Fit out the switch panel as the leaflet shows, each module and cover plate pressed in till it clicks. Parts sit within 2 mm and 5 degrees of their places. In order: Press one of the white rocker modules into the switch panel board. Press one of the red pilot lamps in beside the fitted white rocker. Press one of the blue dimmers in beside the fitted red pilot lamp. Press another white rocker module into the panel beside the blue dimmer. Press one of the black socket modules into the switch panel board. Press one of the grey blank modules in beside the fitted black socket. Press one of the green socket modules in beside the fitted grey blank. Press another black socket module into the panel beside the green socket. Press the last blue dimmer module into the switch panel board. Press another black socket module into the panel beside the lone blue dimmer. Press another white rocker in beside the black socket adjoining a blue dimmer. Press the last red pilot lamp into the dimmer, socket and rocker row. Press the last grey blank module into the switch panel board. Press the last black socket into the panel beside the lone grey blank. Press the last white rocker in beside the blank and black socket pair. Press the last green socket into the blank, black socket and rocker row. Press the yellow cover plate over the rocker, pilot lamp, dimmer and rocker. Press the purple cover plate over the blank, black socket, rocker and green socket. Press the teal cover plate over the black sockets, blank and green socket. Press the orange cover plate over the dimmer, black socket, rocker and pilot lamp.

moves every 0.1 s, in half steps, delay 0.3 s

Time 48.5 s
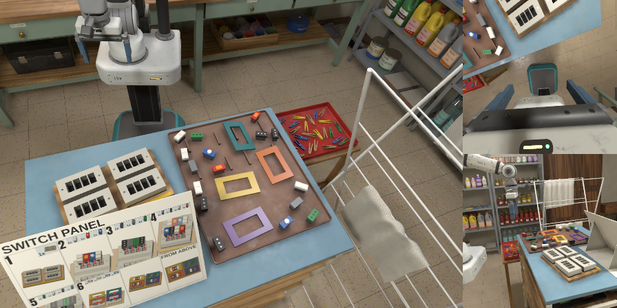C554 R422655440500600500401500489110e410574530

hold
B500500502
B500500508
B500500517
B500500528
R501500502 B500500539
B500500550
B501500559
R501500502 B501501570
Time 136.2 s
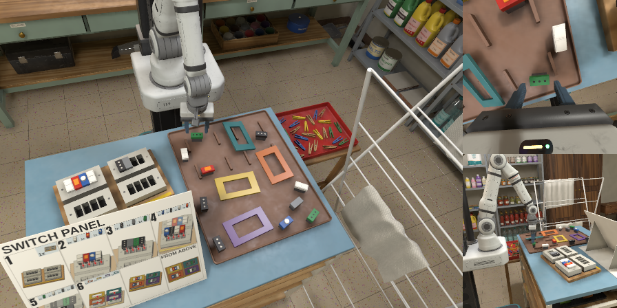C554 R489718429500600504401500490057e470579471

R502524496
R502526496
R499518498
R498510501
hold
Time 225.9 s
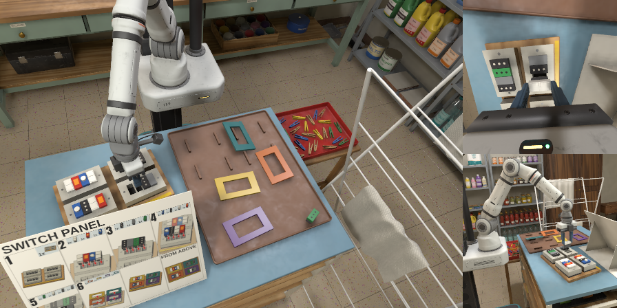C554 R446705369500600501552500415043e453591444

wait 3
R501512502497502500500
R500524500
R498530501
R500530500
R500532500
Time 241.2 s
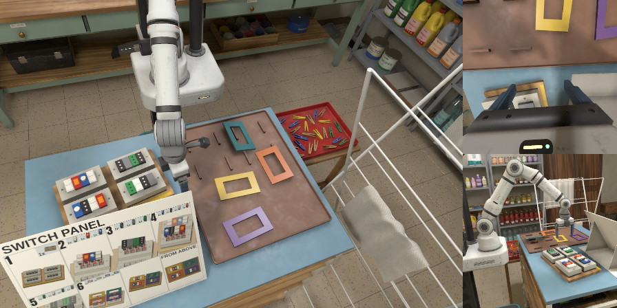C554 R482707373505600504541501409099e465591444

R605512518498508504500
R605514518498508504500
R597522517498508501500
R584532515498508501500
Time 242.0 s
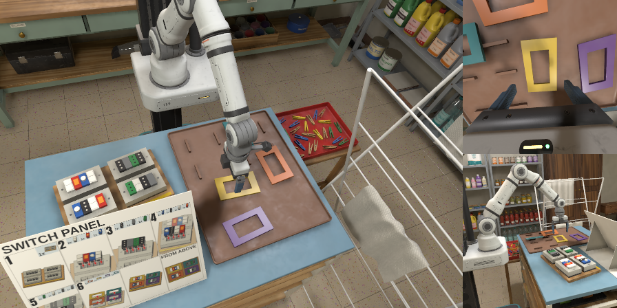C554 R522714380500600501530501405099e487597444

R500514500
R498510501
R498506501
R500504500500502500500
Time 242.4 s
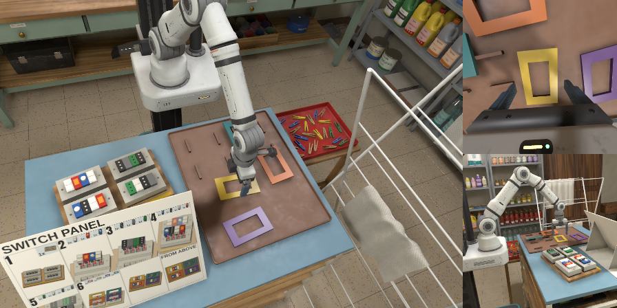C554 R528721381499600500529500404099e492601441

R500502500
hold
hold
hold
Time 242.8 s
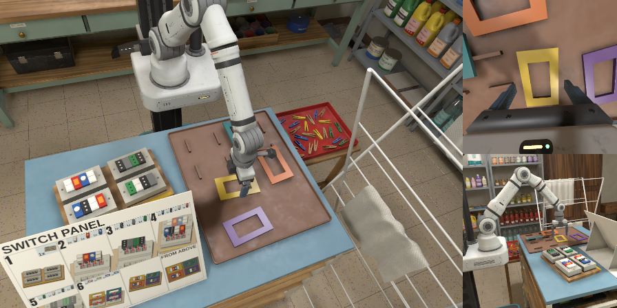C554 R527723381500600500528500404099e492601440

R500514500
R502528499500498500500
R502532499
R500522500
R498510501
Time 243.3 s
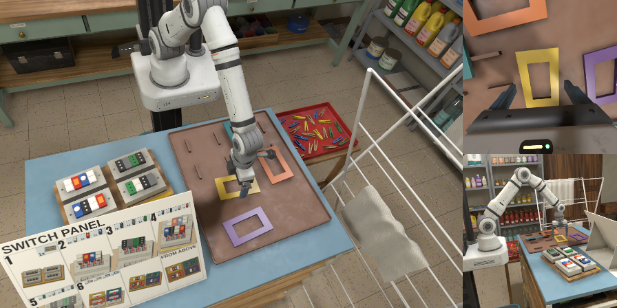C554 R527725381500600500528500404099e493602440

hold
hold
R500500500
R500500500500500500477
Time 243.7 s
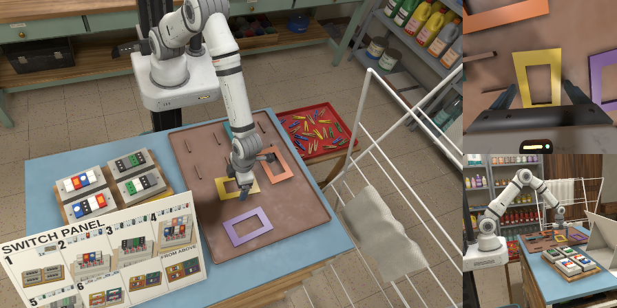C554 R528729381500600500529500404099e494604438

hold
hold
hold
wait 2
R501496502
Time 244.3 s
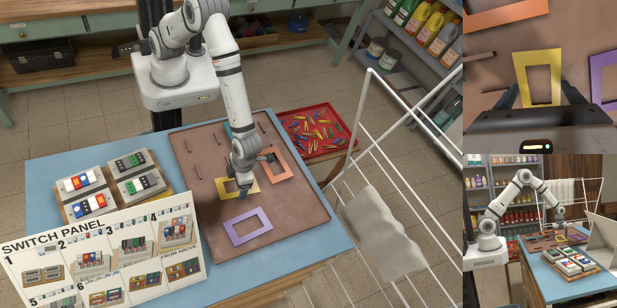C554 R528729381500600500529500404086e494604437

R501476502
R500450500
R500420500
R500402500
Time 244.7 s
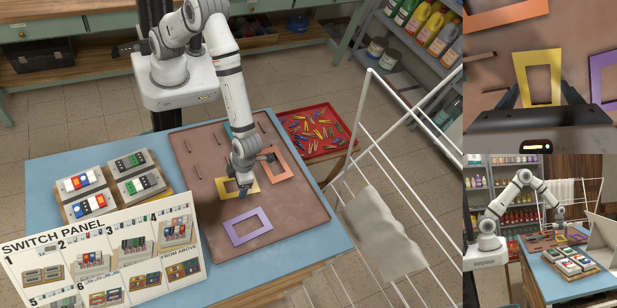C554 R528728381499600500529500404085e494604438

R500392500
R496394498
R480414499
R459440496499498498500
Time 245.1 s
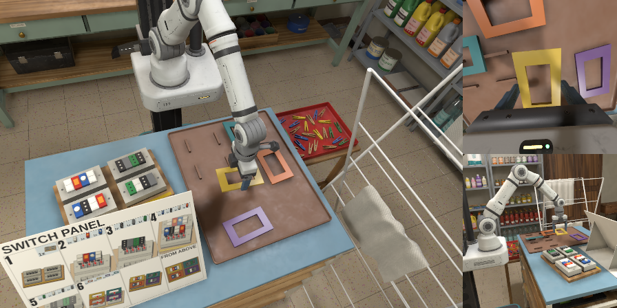C554 R528711381500600500529500404085e490598444

R431470494500496497500
R408490492500494497500
R393502492499494498500
R387506492497494500500
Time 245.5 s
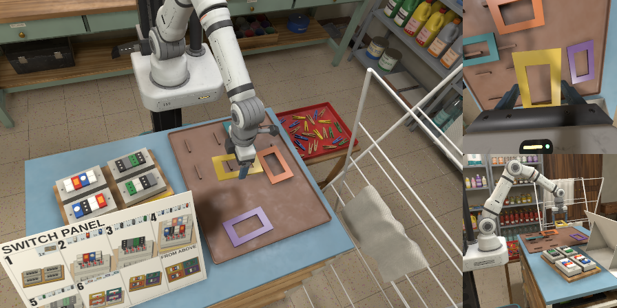C554 R522695380501600499530499405085e484591451

R384506492497494500500
R385506489499492498500
R386506490500492500500
R384508492500494500500
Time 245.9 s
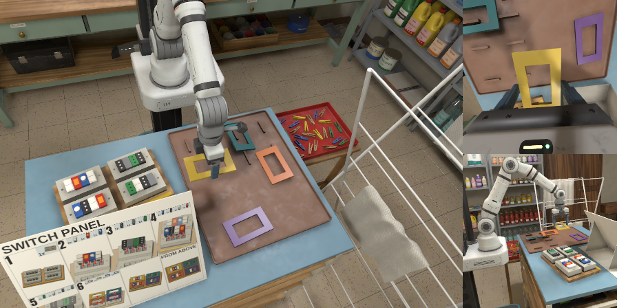C554 R499695378502600499534498406085e474587454

R384506492497494500500
R384506492497494500500
R386506490499494498500
R386506490499494498500
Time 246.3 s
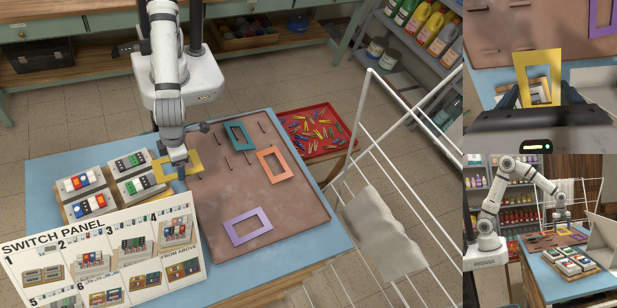C554 R475697376504600499539497408085e464585454

R385506489499492498500
R385506489497492500500
R386508490498494501500
R386506490498494501500
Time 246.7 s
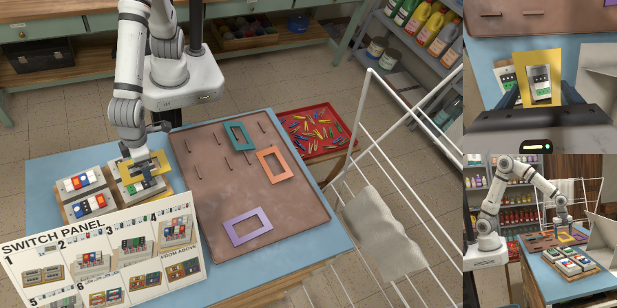C554 R453698375506600498543495410085e454586453

R386508490499494498500
R386512490499494498500
R394524491499494498500
R410534493497494500500
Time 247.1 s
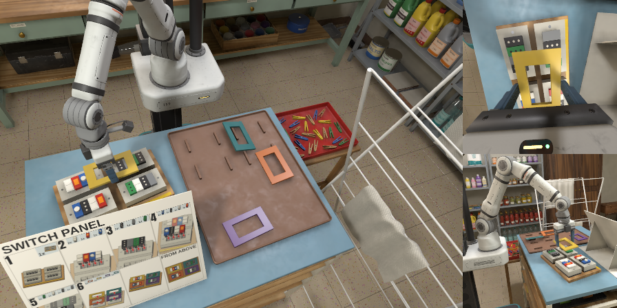C554 R426700372507600497548494412085e444588449

R439540494
R469540498
R489530499
R497520500
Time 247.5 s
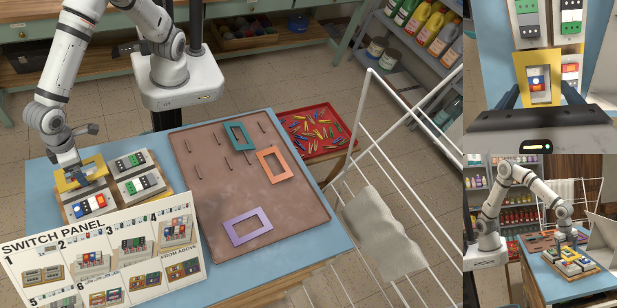C554 R407704371508600496551492415085e433594444

R500512500
R502508499
R500504500
R500502500
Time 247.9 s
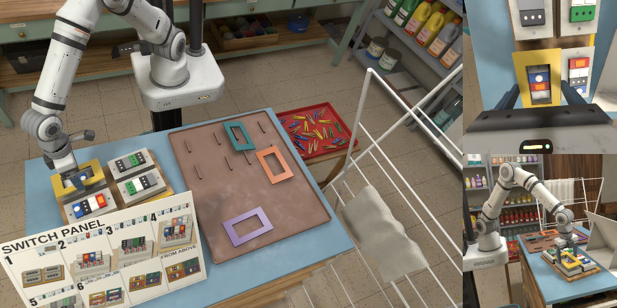C554 R402711371508600496552492415085e430597441

hold
hold
hold
R498506501500498500500
R497512503
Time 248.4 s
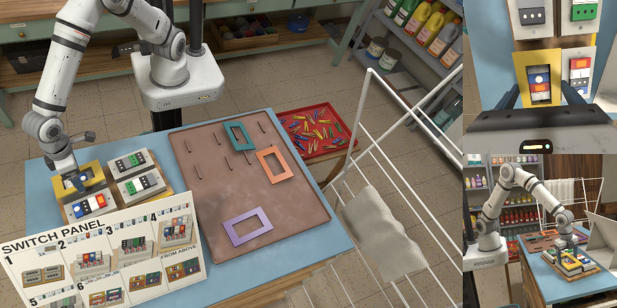C554 R402712370508600495552492415085e430598440

R498512501
R501508502
R506506500
R509504498
R509506498504500505500
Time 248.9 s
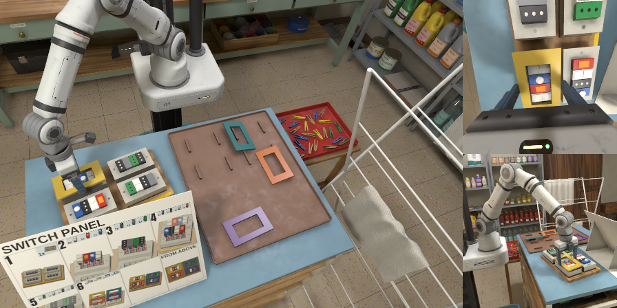C554 R402714371508600496552492415085e429599440

R504506499505500509500
R503508500505500509500
R502510499504500507500
hold
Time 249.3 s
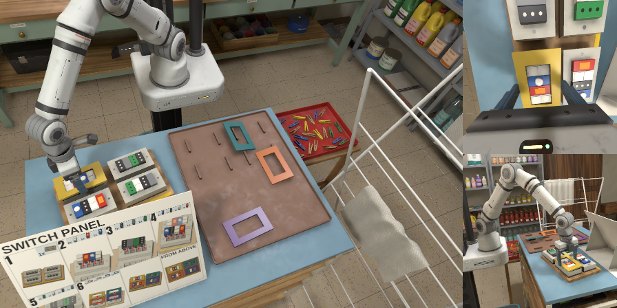C554 R403715371506600496552494415085e430599439

hold
R501498502500500500500
hold
hold
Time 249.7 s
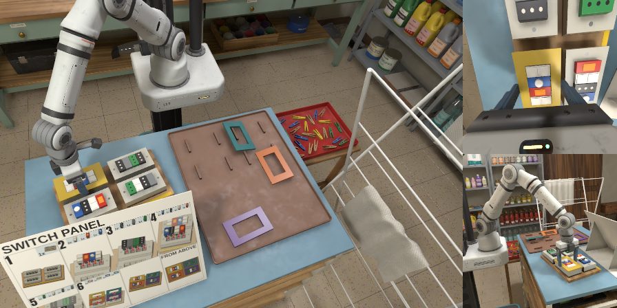C554 R403717370500600499552499415085e431600438

R500508500
R500516500
R500524500
R500532500
R501532502
